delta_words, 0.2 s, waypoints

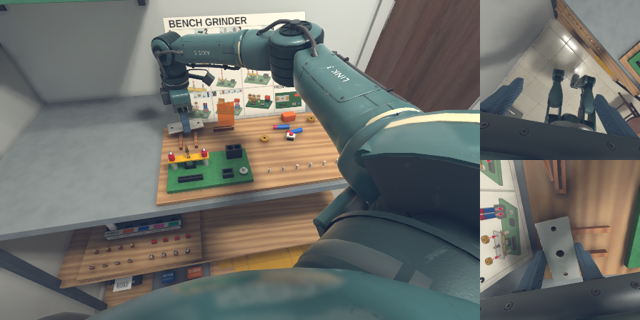R -163 392 534, 0 100 -1, 33 -1 -95, 45. L -360 101 68, 0 100 0, 76 0 65, 110. Base. Head -40 46. Camera 441, 0 72 70, 100 0 0

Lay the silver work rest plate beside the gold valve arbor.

R up 20 near 10 tipaway 0 close 5 L up 1 B500500500 E502500
